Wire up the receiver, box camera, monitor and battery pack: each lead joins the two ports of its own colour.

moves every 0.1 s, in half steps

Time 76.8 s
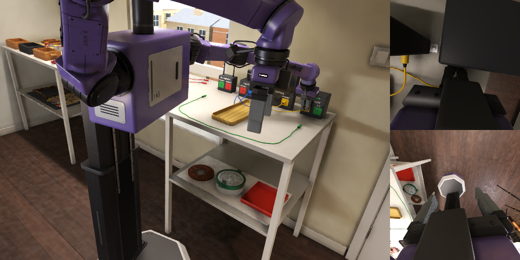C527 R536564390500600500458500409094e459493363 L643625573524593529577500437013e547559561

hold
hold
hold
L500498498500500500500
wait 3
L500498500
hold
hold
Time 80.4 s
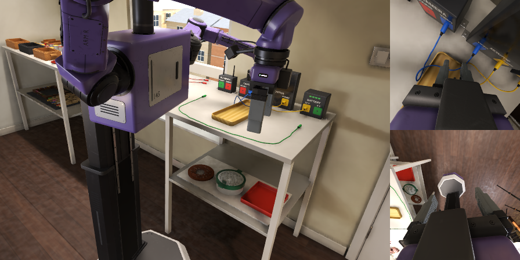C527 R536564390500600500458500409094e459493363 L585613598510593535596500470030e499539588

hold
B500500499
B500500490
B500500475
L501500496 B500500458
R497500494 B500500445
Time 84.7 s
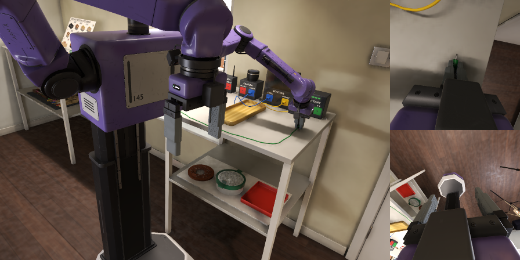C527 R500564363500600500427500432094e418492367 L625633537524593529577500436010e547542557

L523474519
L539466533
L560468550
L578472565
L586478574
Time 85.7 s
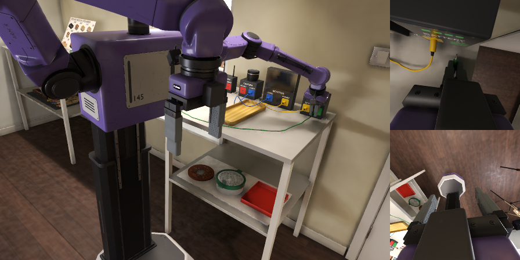C527 R500564363500600500427500432094e418492367 L648625558523593529577500436010e556547551

L512498512
hold
hold
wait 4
L503500504
L505500507
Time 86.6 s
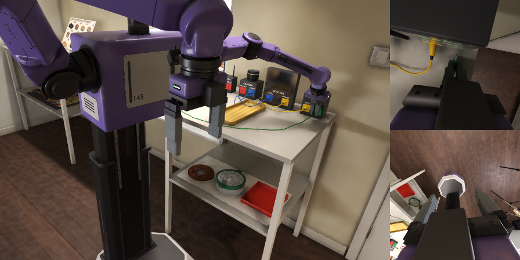C527 R500564363500600500427500432094e418492367 L649625559524593529577500436010e557548550

L510500513
L512500516
L512498516500498500500
L510498513
hold
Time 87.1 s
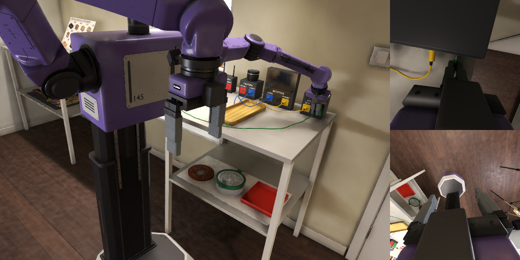C527 R500564363500600500427500432094e418492367 L652625562523593529578500437010e559549548

L503500506
hold
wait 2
L505500507
L508500511
L512500516
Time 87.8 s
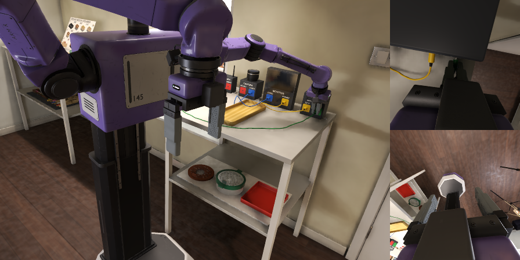C527 R500564363500600500427500432094e418492367 L652625562523593528578500437010e559549547

L517500522504500497500
L517502522
L517502522
L517502522
hold
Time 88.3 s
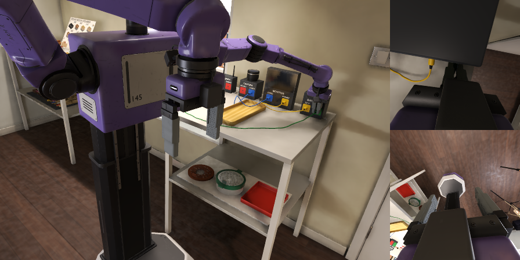C527 R499564362500600500427501432094e418492367 L653624563522593529578501437010e561550545

hold
hold
hold
hold
L507504509
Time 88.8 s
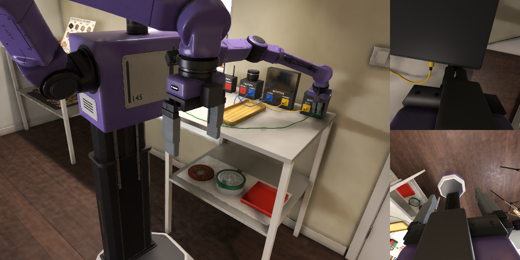C527 R499564362500600500427500432094e418492367 L654624564522593529578501437010e561550544

L503502504
L498502498502500498500
L495502495
L493502495498500500500
hold
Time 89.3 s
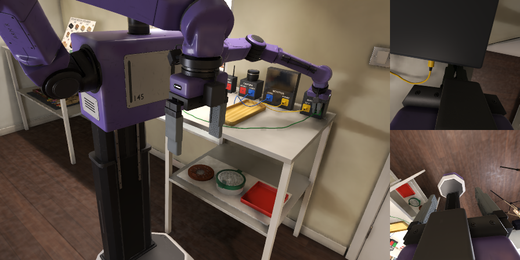C527 R500564363500600500427500432094e418492367 L654625564524592530578500437010e560549547

L493502495
hold
hold
L498498498500500500500
hold
hold
hold
L500498498
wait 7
L500500500500500500520
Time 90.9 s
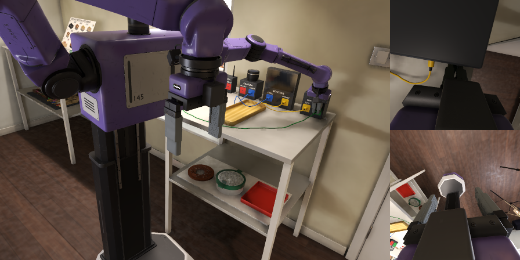C527 R500564363500600500427500432094e418492367 L654625564524592530578500437010e560549547

hold
hold
hold
L498498500
L495492497
L490482489498502502500
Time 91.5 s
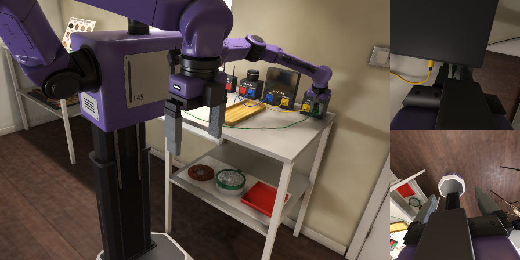C527 R500564363500600500427500432094e418492367 L653624564524592530578500437030e560549547

L484470476
L476458463498504502500
L467458440498506502500
L460464417500508500500
L451474396500510500500
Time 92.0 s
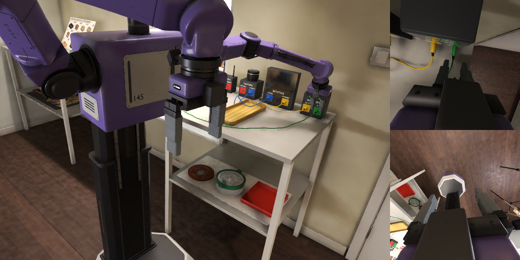C527 R500564363500600500427500432094e418492367 L648617555524593528575500434030e554547552

L445484383500512500500
L438490378498514502500
L432494379500514502500
L426494381498514502500
L420496382498514502500
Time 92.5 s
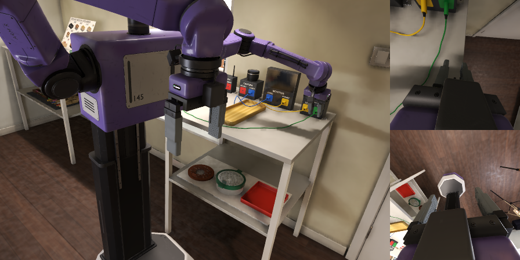C527 R500564363500600500427500432094e418492367 L636615530527593526569500428030e549545556

L413496387498516502500
L409496390500516502500
L408496398500516502500
L412496410500514502500
L427496430498510502500
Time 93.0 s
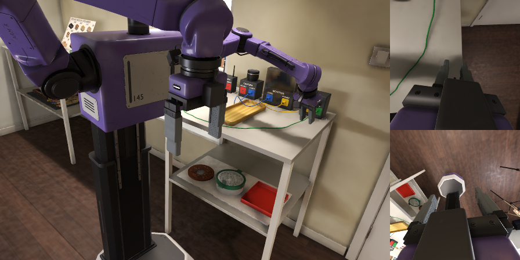C527 R500564363500600500427500432094e418492367 L618613508529593523560500420030e547544557

L446498449498508502500
L467500470
L484502484
hold
hold
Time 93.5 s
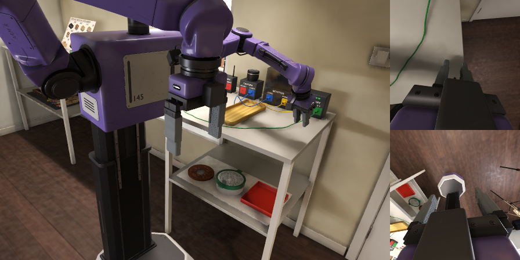C527 R500564363500600500427500432094e418492367 L610613502529593521558500418030e547544557

hold
hold
B495500500
B485500500
B474500499
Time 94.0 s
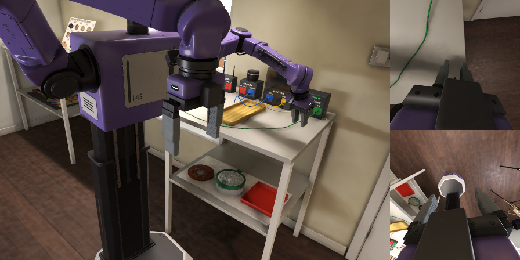C527 R498565365500600501427500432094e416492369 L608614504529593521558501418030e545544559

B464500499
B454500498
B446500498
B440500498
B437500498
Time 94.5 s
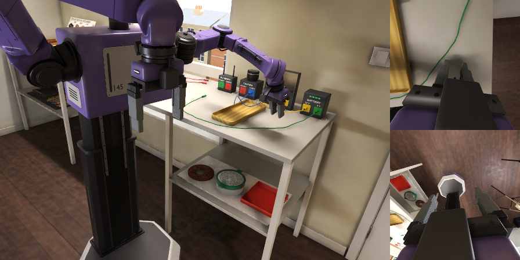C527 R478564386500600500426500432094e398492388 L589613524529593521557501418030e528544577

B434500497
B433500497
B435500498
B439500498
B444500498
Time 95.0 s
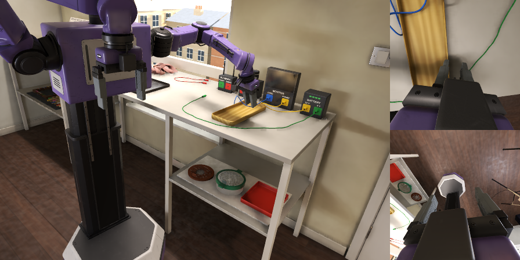C527 R453564412500600500426500433094e374492414 L565613549530593520556500417030e505544603

B451500498
B460500499
B470500499
B481500499
B491500501
